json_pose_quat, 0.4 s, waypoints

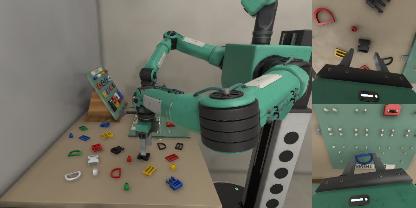R 542 -148 63, 0 0 -100, -20 98 0, 49. L 528 204 48, -1 -1 -100, -25 -97 1, 59. Base. Camera 493 850 453, 0 -95 -33, -100 -1 2
{"right": {"position": [0.542, -0.148, 0.063], "rotation": [0.001, -0.098, 0.995, 0.000], "gripper": 0.049}, "left": {"position": [0.528, 0.204, 0.048], "rotation": [0.004, 0.992, -0.126, -0.003], "gripper": 0.059}, "base": [0.000, 0.000, 0.000]}

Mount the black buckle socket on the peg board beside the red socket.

{"right": {"position": [0.527, -0.158, 0.042], "rotation": [-0.001, -0.004, 1.000, -0.002], "gripper": 0.039}, "left": {"position": [0.530, 0.206, 0.040], "rotation": [0.001, 0.992, -0.126, -0.001]}}
